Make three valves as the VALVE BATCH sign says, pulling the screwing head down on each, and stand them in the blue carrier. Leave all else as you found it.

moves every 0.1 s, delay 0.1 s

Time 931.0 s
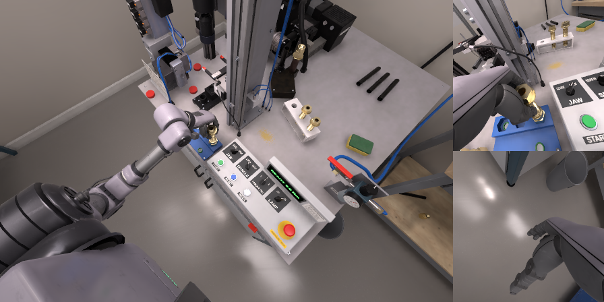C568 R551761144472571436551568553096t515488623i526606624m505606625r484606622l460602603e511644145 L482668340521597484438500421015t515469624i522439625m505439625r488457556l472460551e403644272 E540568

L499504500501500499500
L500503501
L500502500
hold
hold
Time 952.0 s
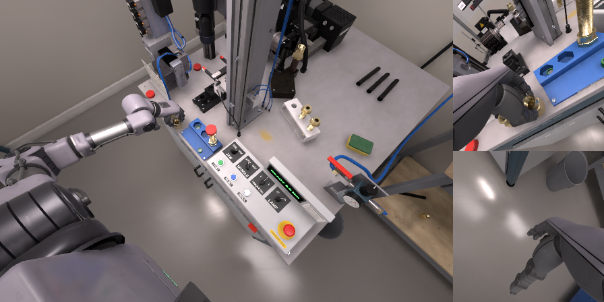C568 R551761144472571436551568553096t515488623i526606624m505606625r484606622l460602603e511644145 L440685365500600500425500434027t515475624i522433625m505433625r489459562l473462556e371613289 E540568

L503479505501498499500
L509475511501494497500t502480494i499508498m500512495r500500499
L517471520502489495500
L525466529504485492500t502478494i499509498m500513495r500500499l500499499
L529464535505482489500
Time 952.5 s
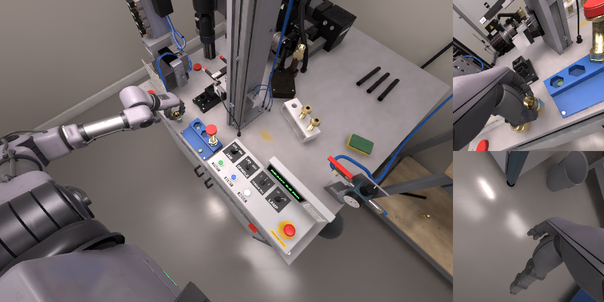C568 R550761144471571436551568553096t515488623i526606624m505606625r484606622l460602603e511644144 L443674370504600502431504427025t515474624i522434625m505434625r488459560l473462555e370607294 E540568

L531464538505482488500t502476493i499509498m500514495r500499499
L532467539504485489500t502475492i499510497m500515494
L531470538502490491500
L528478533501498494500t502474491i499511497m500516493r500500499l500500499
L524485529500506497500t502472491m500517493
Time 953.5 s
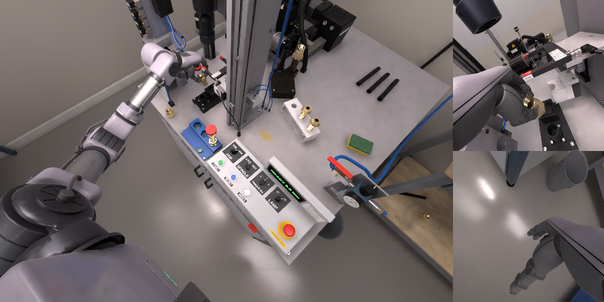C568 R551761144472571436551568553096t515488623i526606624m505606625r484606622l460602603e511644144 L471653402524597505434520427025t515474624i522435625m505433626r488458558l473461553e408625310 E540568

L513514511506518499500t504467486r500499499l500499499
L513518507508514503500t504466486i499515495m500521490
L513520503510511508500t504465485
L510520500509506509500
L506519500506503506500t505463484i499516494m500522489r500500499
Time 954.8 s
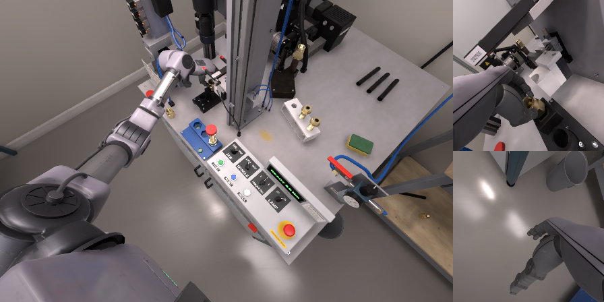C568 R551761144472571436551568553096t515488623i526606624m505606625r484606622l460602603e511644145 L480668406516598514412521458024t515473624i522435625m505433626r488457556l472460551e425626315 E540568

L500499501
hold
hold
hold
L500501500500499500500
L501504500500497500500
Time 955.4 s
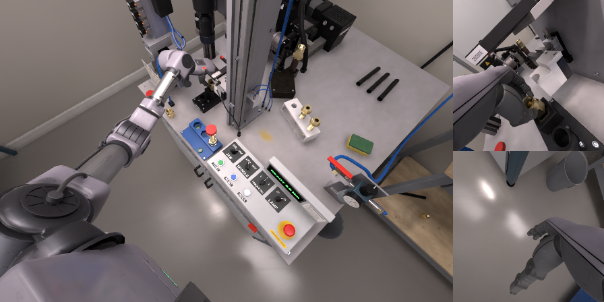C568 R551761144472571436551568553096t515488623i526606624m505606625r484606622l460602603e511644145 L480667406516598514412521458024t515473624i522435625m505433626r488457556l472460551e425626315 E540568

L502505500500497500500
L501503499500498499500
L497501498
L495501497
L495501496500500501500
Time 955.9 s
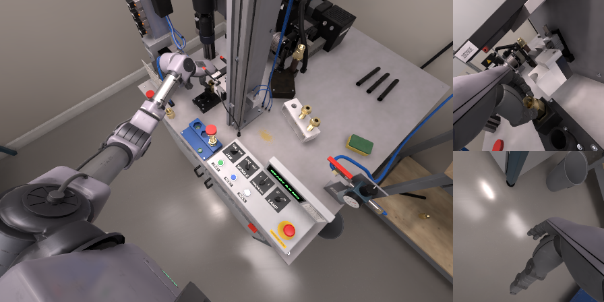C568 R551761144472571436551568553096t515488623i526606624m505606625r484606622l460602603e511644144 L480669406517598514414521454024t515473624i522435625m505433626r488457556l472460551e425627313 E540568

L498501498498500503500
L500501501496499505500
L502501502494500507500
L503501503492500509500
L504501504492500509500i499516495m500524488l500500499
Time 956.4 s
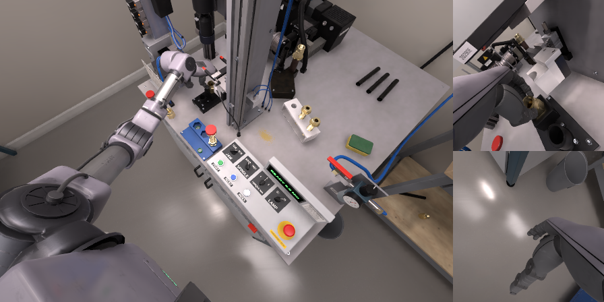C568 R551761144472571436551568553096t515488623i526606624m505606625r484606622l460602603e511644144 L480670405510599510413514453024t515473624i522435625m505433626r488457556l472460551e428626315 E540568

L504501504493500508500
L504502503496500506500
L503503502
L501504500
L500504500
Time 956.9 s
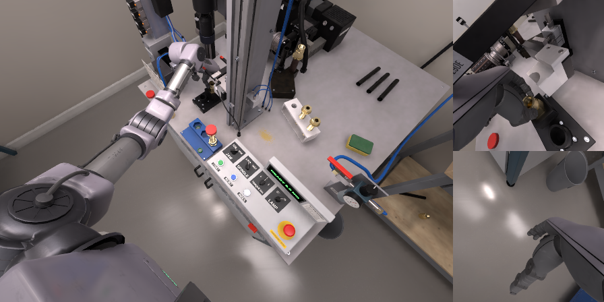C568 R551761144472571436551568553096t515488623i526606624m505606625r484606622l460602603e511644144 L481671407499600500412499452024t515473624i522435625m505433626r488457556l472460550e439621320 E540568

L500504500501500499500
L500504500
L499505500
hold
L500505500500500500500
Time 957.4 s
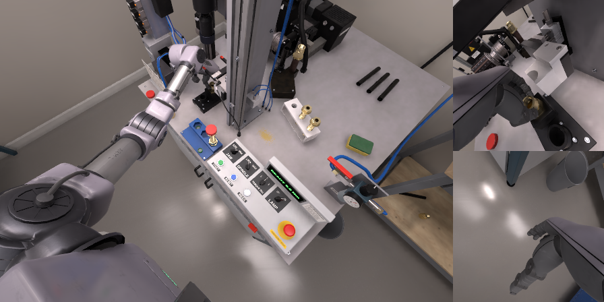C568 R551761144472571436551568553096t515488623i526606624m505606625r484606622l460602603e511644145 L481673407500600501412501452024t515474624i522435625m505434625r488457556l472460550e438621319 E540568

hold
Lt503467487i499512496m500519490
L500503500t501486497i500505499m500508497
L500499500t500499500i500499500m500499500
L500498500t500501500
Li500499500m500499500
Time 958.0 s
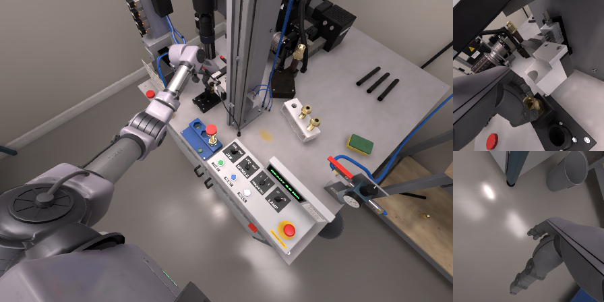C568 R551761144472571436551568553096t515488623i526606624m505606625r484606622l460602603e511644145 L481672407500600501412501453027t515476625i522435625m505433626r488457556l472460550e438622319 E540568

Li500499500m500499500
L500499500t500501499i500498500m500498500
L500491500t500504499i501494500m500495500r500501502l500501502
L500482500t500508500i501490501m500492500r500501505l500501504
L499482500499498497500t500509500i501488500m500490499r500503506l500501504
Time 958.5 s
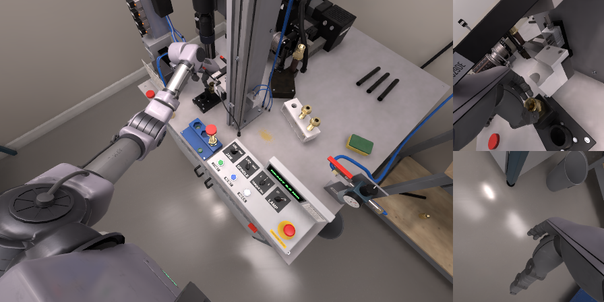C568 R551761144472571436551568553096t515488623i526606624m505606625r484606622l460602603e511644144 L481669407500600501412501452035t515479624i523430625m505429626r488458557l472461551e438622319 E540568

L496488500497496493500t500509500i501488500m500489499r500502506l500501505
L490498497499493487500t500509500i501488500m500489500r500501505l500501504
L485505493503490482500t500510500i501489500m500489500l500501504
L482510485511491483500t500511500i501489500m500489500r500500502
L481511479518492485500t500511500i501489500m500489500
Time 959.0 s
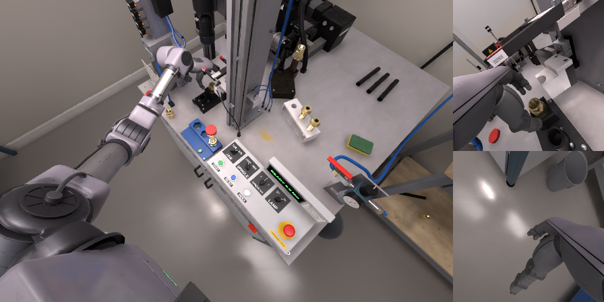C568 R551761144472571436551568553096t515488623i526606624m505606625r484606622l460602603e511644144 L477666405520598505420519443067t515494624i524411625m505412625r489460565l473462558e425625316 E540568

L480509473515488487500t500508500i501493500r500500501l500500501
L478507468507484487500
L478507460498486492500
L479509453492490501500
L481511447488494510500
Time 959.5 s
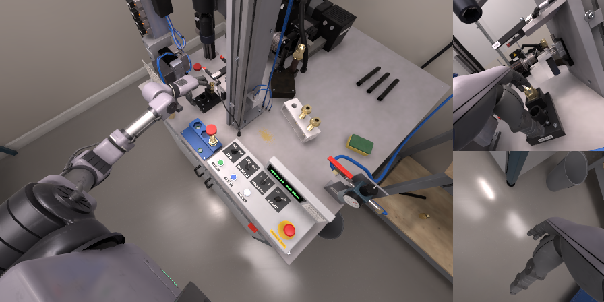C568 R551761144471571436551568553096t515488623i526606624m505606625r484606622l460602603e511644144 L467670388533592523440539431086t515504624i525403625m505403625r489460566l473462560e395632294 E540568

L483512443485496516500
L484512444484496518500
L485511448485495518500
L487509456487495516500
L490507465490496512500
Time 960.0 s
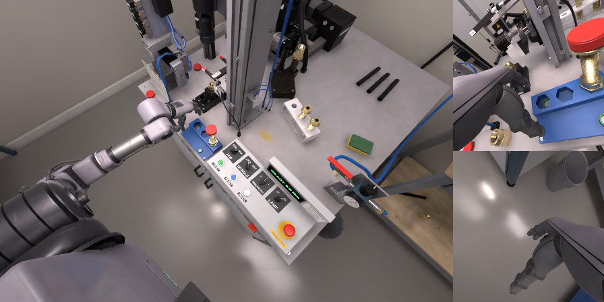C568 R551761144471571436551568553096t515488623i526606624m505606625r484606622l460602603e511644145 L457677359504600501441503419086t515504624i525403625m505403625r489460566l473462560e383630281 E540568

L494504478493497507500
L498502492
hold
hold
hold
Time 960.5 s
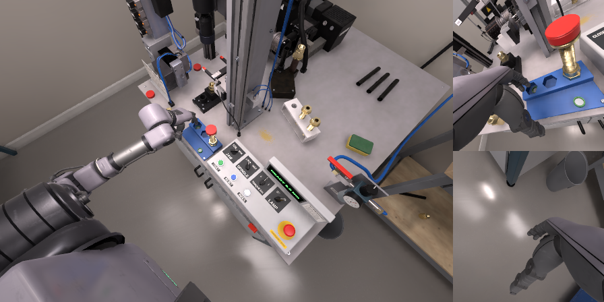C568 R551761144472571436551568553096t515488623i526606624m505606625r484606622l460602603e511644144 L454678351496600493445492417086t515504624i525403625m505403625r489460566l473462560e384632277 E540568

Lt500501500m500503500
L499500500500500501500t500503500i500497500m500519495
Lt500506500i501494500m500543478
Lt500507499i501494499m500545460
Li500496499m500531460
hold
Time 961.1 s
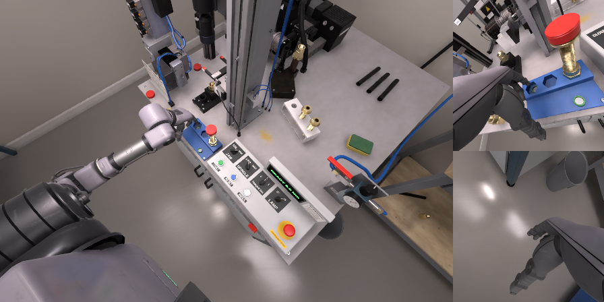C568 R551761144472571436551568553096t515488623i526606624m505606625r484606622l460602603e511644144 L454678351495600493445491417074t515510624i526397625m505444604r489460566l473462560e384632277 E540568

hold
Lt500501500m500501494
Lm500501495
hold
Lt500498500i499506501
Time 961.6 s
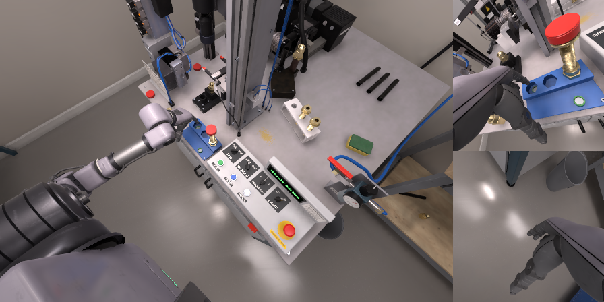C568 R551761144472571436551568553096t515488623i526606624m505606625r484606622l460602603e511644144 L454678351495600493445491417072t515512623i526395624m505456576r489460566l473462560e384632277 E540568

L500501500t500495501i499509501
L500503500
L501508500t500494501i500503500
L500511500
L500509500
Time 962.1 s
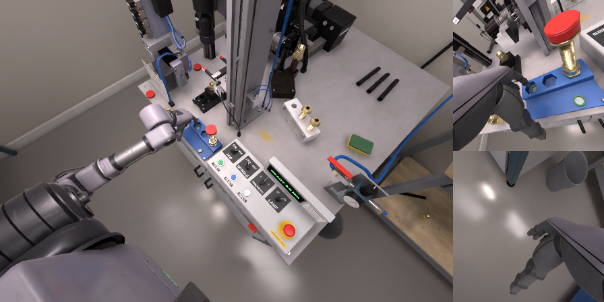C568 R551761144472571436551568553096t515488623i526606624m505606625r484606622l460602603e511644144 L454680351495600493445491417062t515507624i525404625m505457574r489460566l473462560e385633276 E540568

L500503500500501500500
hold
hold
L501507503
L502514506499499500500
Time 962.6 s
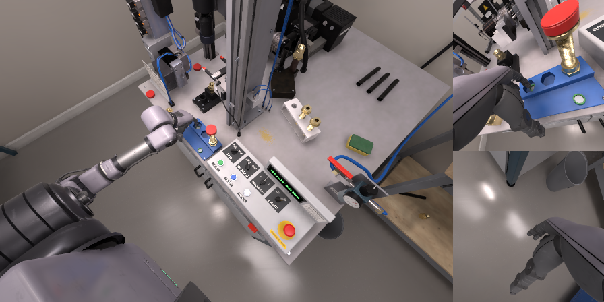C568 R551761144472571436551568553096t515488623i526606624m505606625r484606622l460602603e511644144 L454682351495600493444491418059t515504624i525404625m505457574r489460566l473462560e386634275 E540568

L502514504
L501511501
L497507499
L494505497
L493504495
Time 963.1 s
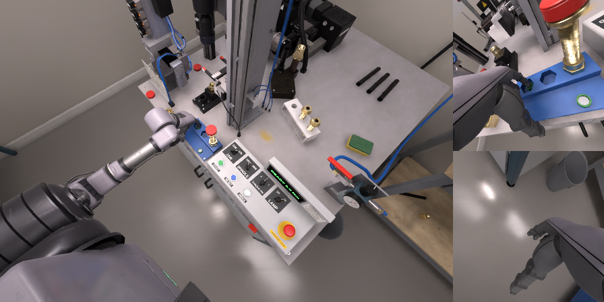C568 R551761145472571436551568553096t515488623i526606624m505606625r484606622l460602603e511644144 L455687353496600493445492417060t515504624i525401625m505457574r489460566l473462560e390637274 E540568

L494499497
L497495499
L501491501
L508493507
L513498512
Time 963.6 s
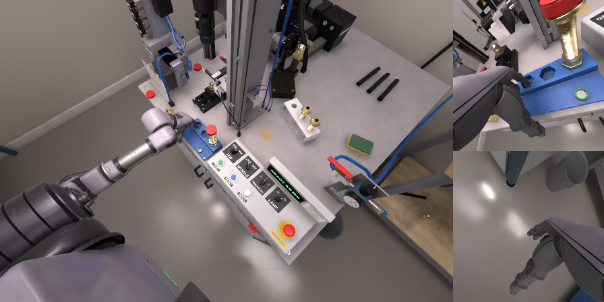C568 R551761144472571436551568553096t515488623i526606624m505606625r484606622l460602603e511644144 L453686352495600492445491417059t515504624i525404625m505457574r489460566l473462560e387635275 E540568

L511503509
L505507503
L500509500
L499508500
L499505499
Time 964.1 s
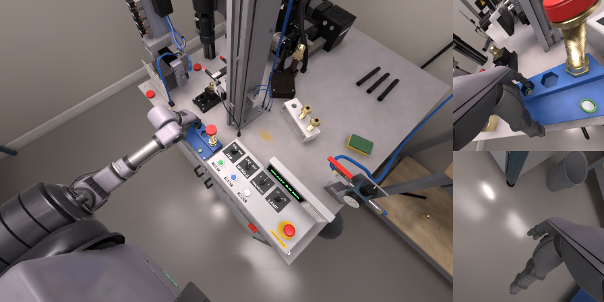C568 R551761144472571436551568553096t515488623i526606624m505606625r484606622l460602603e511644144 L456688355495600492445490417059t515504624i525404625m505457574r489460566l473462560e394639275 E540568

L498502498
L497498498
L498496499
L498494499i500502501
L497494497
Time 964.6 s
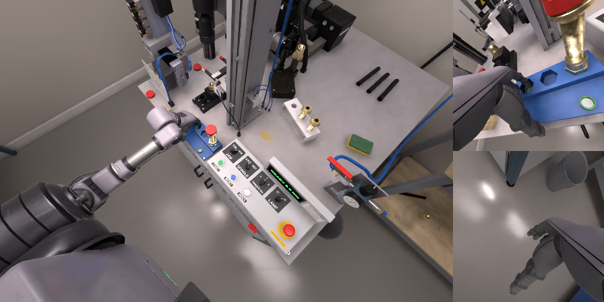C568 R551761144472571436551568553096t515488623i526606624m505606625r484606622l460602603e511644144 L456688355495600492445491417060t515504624i525402625m505457574r489460566l473462560e393639275 E540568

L496496497500500500500i500503501
L496497497i500505501
L496497497
L496498496i499507501
L496498496i499507501
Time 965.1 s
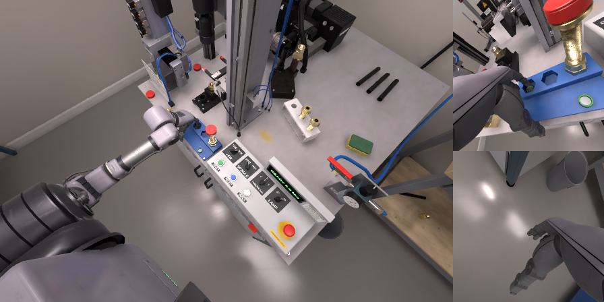C568 R551761144472571436551568553096t515488623i526606624m505606625r484606622l460602603e511644144 L454685354495600493444491417060t515504624i525401625m505457574r489460566l473462560e389636275 E540568

L497498497i499507501
L498499498i499506501
L499498499i500503501
L500496500
L501494501i500501500
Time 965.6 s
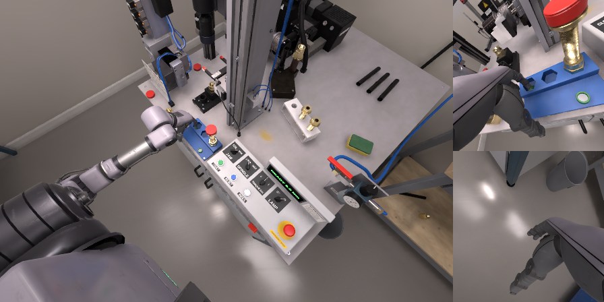C568 R551761144472571436551568553096t515488623i526606624m505606625r484606622l460602603e511644144 L453684352495600493444491417057t515504624i525407626m505457574r489460566l473462560e386634276 E540568

Li500497499
L501498501i500496499
hold
Li500498500
Lt500498500i500502500
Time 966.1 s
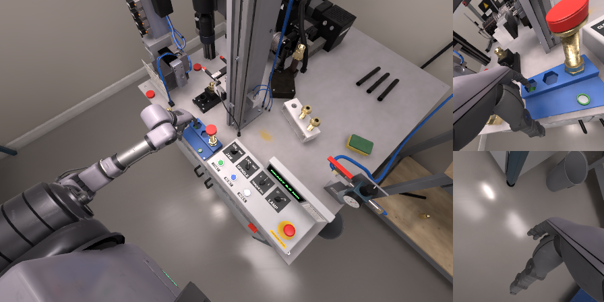C568 R551761144472571436551568553096t515488623i526606624m505606625r484606622l460602603e511644144 L453682353495600492445491417059t515504624i525404626m505457574r489460566l473462560e386634277 E540568

L502500502t500495500i499506500
L503500503t500491500i499509500
L503500504499500501500t500490500i499510500
L503500504498500501500t500489500i499510500
L503500503498500501500t500489500i499511500
L503500503t500489500i499511500
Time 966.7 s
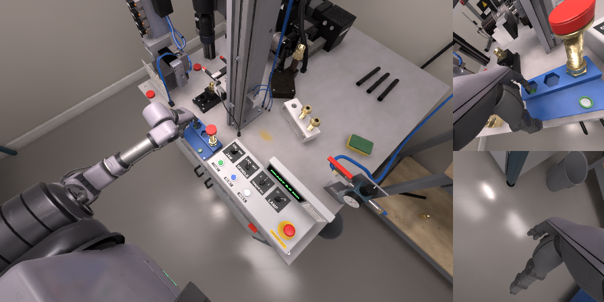C568 R551761144472571436551568553096t515488623i526606624m505606625r484606622l460602603e511644144 L454682354494599491445489417041t515493624i524416626m505457574r489460566l473462560e389635278 E540568

L503501503499500501500t500490500i499511500
L503500504499500501500t500492500i499511500
L503500504499500501500t500492500i500506500
L503500503499500501500t500491500i500506500
L503500503499500501500t500499499i500504499
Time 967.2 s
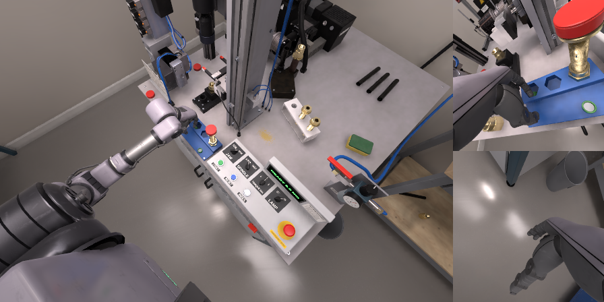C568 R551761144472571436551568553096t515488623i526606624m505606625r484606622l460602603e511644144 L456683356492599489445486418019t515478625i522433626m505457574r489460566l473462560e393637279 E540568

L503500504498500501500t500495499i499510498m500500498r500500498l500500499
L503500504t500499500i500501500m500499500r500500499l500501500
L503500504499500501500t500497501r500500501
L503501503499500501500t500501500i500498500m500500501r500500501
L503500503499500501500t500495499i499505499m500500499r500500499l500499499
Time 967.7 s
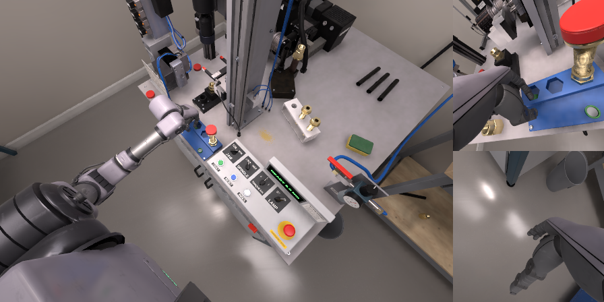C568 R551761144472571436551568553096t515488623i526606624m505606625r484606622l460602603e511644144 L458683358491599486445483418011t515473624i522438625m505456574r489460565l473463559e397639281 E540568

L503500503499500501500t500498500i500499500m500501500r500499500l500499500
L503500504499500501500r500500501
L503500504498500501500m500500501r500500501
L503500503
L503500503499500501500
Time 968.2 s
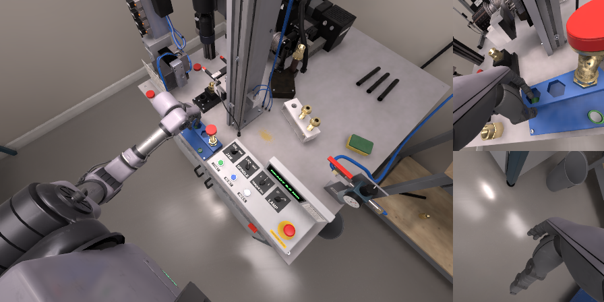C568 R551761144472571436551568553096t515488623i526606624m505606625r484606622l460602603e511644144 L459683359489598484445480419009t515470624i522436625m505457574r489460566l473462559e402640283 E540568

L503501503499500501500
L503500504499500501500
L503500504499500501500
L502503502498500501500
L501505501498500501500
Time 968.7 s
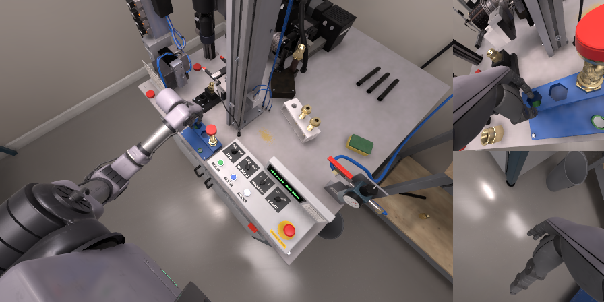C568 R551761144472571436551568553096t515488623i526606624m505606625r484606622l460602603e511644144 L461683361488598482446478419009t515471625i522436625m505457575r489460566l473462559e406641285 E540568

L500505500
L499506500
L499507499499500501500
L498507498
L497506497499500501500
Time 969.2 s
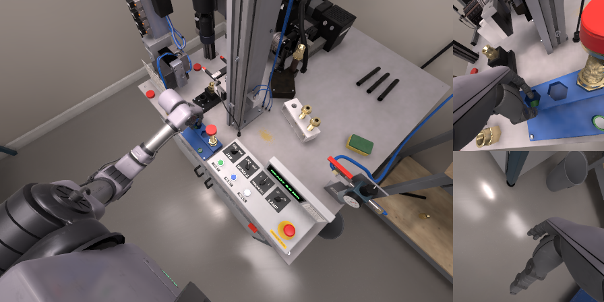C568 R551761144472571436551568553096t515488623i526606624m505606625r484606622l460602603e511644144 L461686361486597479446475420009t515471625i522436625m505457575r489460566l473462559e409642285 E540568

L495506496
L495505495501500499500
L495502496
L496501497
L497500498501500500500
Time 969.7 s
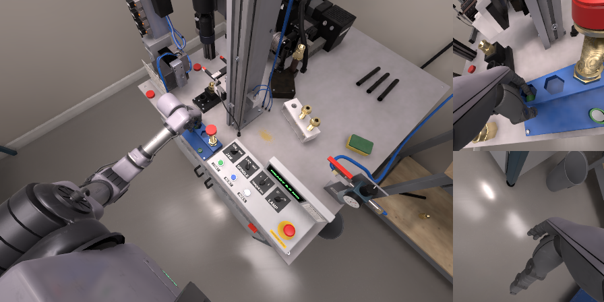C568 R551761144472571436551568553096t515488623i526606624m505606625r484606622l460602603e511644145 L459689359486597480446475420010t515471625i522435626m505457575r489460566l473462559e406642283 E540568

L498499498502500499500i500503500
L498497498503500498500
L498496499504500497500i500504499
L499496499505500497500i500505499
L499497499505500497500i500506499
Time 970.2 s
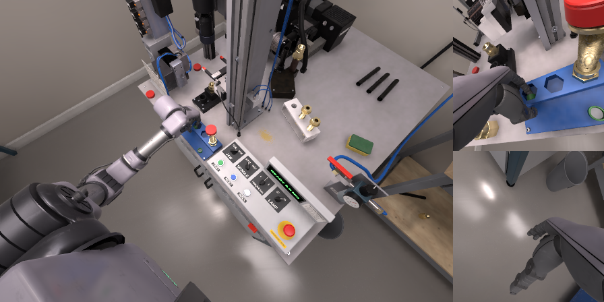C568 R551761144472571436551568553096t515488623i526606624m505606625r484606622l460602603e511644144 L458687359489598484445481419011t515471625i522433626m505457575r489460566l473462559e401641281 E540568

L499497499504500497500
L499497499503500498500i500506499
L499498499502500498500i500506498
L499499499
Li500506498
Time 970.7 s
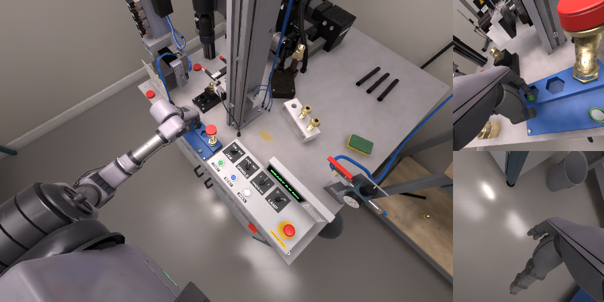C568 R551761144472571436551568553096t515488623i526606624m505606625r484606622l460602603e511644144 L458686359494599491444489418010t515471625i522435626m505457575r489460566l473462559e397640279 E540568

hold
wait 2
Lt500496500i500502500
L499500499500500501500t500495500i500501500
Lt500495500
Lt500495500
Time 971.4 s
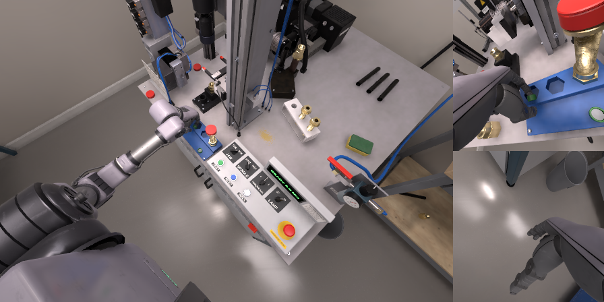C568 R551761144472571436551568553096t515488623i526606624m505606625r484606622l460602603e511644144 L458686359494599491444489418007t515468625i522435626m505457575r489460566l473462559e397640279 E540568

Lt500495500
Lt500495500
Lt500495500
Lt500495500
Lt500498499i499506499m500500499
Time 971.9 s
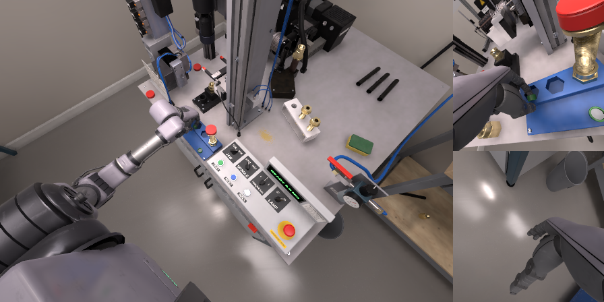C568 R551761144472571436551568553096t515488623i526606624m505606625r484606622l460602603e511644144 L458686358494599491444489418000t515461625i522434626m505457575r489460566l473462559e397640279 E540568

Lt500495497i499510497m500500498r500500498l500500498
Lt501492496i499514496m500500497r500500497
Lt501494497i499512496m500500497r500500497l500500497
L499500499500500500500m500500497r500500497
L499498500t501494498i499511496m500500497r500500497l500500498
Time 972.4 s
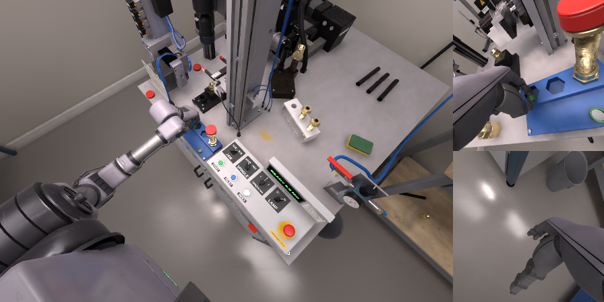C568 R551761144472571436551568553096t515488623i526606624m505606625r484606622l460602603e511644144 L458686359494599491444489418000t515455623i522437626m505456572r489460564l473462557e397640279 E540568

L500495500m500500497r500500497l500500498
L500492500m500500497r500500497l500500498
L499491499i499509497m500500497r500499497l500500498
L499487500i500505499m500500497l500499498
L500484504m500500497r500499498l500499498
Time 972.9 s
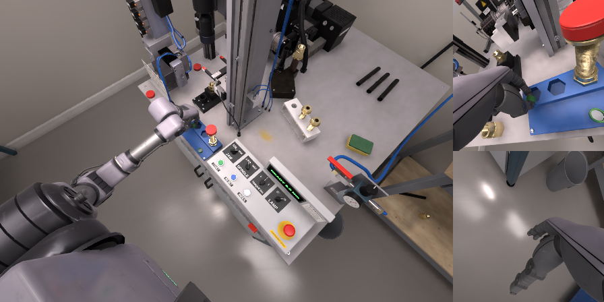C568 R551761144472571436551568553096t515488623i526606624m505606625r484606622l460602603e511644144 L458683359494599491445489417000t515454622i521442624m505456567r489459559l473462554e396639280 E540568

L497489514502500499500
L494497523503500498500t502493497m500499498r500499498l500499498
L491507530504500497500
L491513533505500497500
L493516527504500497500
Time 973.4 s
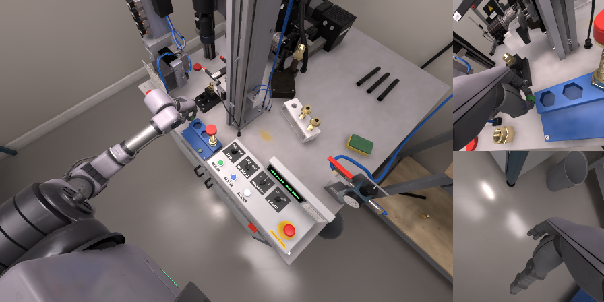C568 R551761144471571436551568553096t515488623i526606624m505606625r484606622l460602603e511644144 L456680368496600495444494417000t515454622i521442624m505456563r488458556l472461551e393635286 E540568

L495518519503500498500
L497518511503500499500
L499514504
L500508500
hold
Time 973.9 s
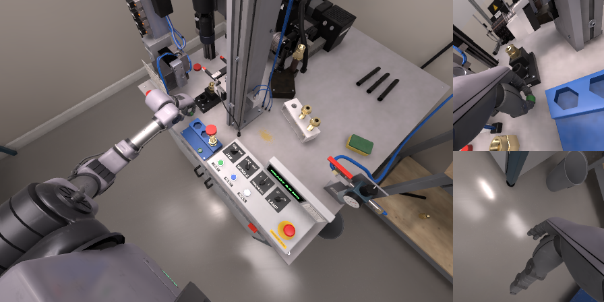C568 R551761144472571436551568553096t515488623i526606624m505606625r484606622l460602603e511644144 L453688377499600500444500417000t515454622i521442624m505455563r488458556l472460551e398636288 E540568

hold
hold
L500504501
L500508501500500499500
L500508500
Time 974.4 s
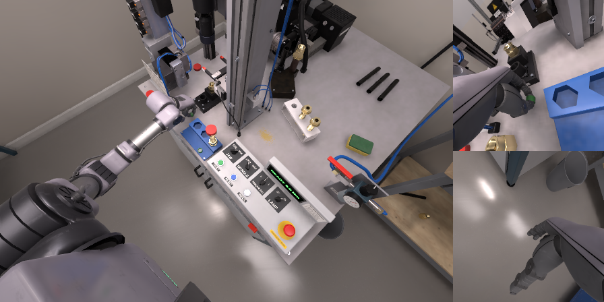C568 R551761144472571436551568553096t515488623i526606624m505606625r484606622l460602603e511644144 L453690377500600500444500417000t515454622i521442624m505455563r488458556l472460551e398637287 E540568

L500506500
L500503500
L500501500t501494498r500499500l500499500
hold
hold
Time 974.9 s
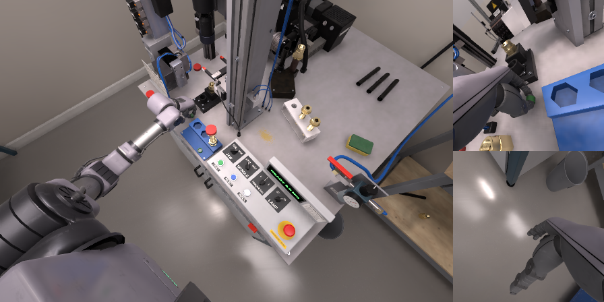C568 R551761144472571436551568553096t515488623i526606624m505606625r484606622l460602603e511644144 L453692377500600500444500417000t515454622i521442624m505455563r488457556l472460551e399637287 E540568

hold
Lt501495498i500504499
Lt500498500i500501500
Lt500501500i500499500
hold
Lt500501500i500499500
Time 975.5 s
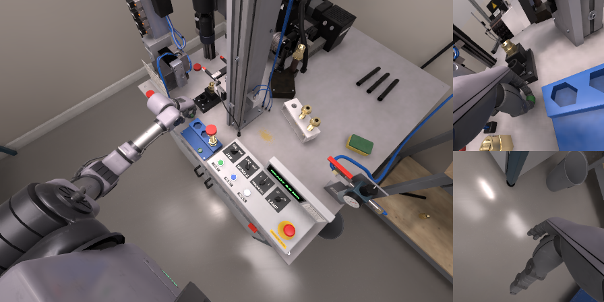C568 R551761144472571436551568553096t515488623i526606624m505606625r484606622l460602603e511644144 L453692377500600500444500417000t515455623i522441625m505455563r488457556l472459551e399637287 E540568

Lt500501500i500499500
Lt500503500i500497500
Lt500512500i500492500m500501503r500501503l500501502
Lt500518502i501489501m500500506r500502506l501502505
Lt500518502i501489501m500500506r500503507l501503506
